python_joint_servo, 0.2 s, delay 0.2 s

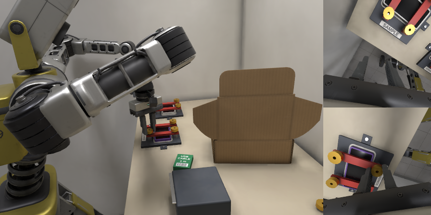R joints 110 1 -110 99 -72 69 169, 347 59 51, 0 0 -100, -98 -20 0, 25. L joints -39 111 40 111 105 -83 -148, 388 351 112, 0 0 -100, -3 -100 0, 42. Torso joints 362. Base. Camera 110 -674 423, 35 87 -35, 91 -40 -9
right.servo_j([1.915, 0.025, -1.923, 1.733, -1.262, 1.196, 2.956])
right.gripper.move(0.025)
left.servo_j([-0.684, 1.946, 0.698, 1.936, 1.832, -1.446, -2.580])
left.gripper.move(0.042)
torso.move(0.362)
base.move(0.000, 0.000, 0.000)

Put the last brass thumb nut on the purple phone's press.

right.servo_j([1.888, 0.035, -1.896, 1.733, -1.291, 1.226, 2.643])
right.gripper.move(0.036)
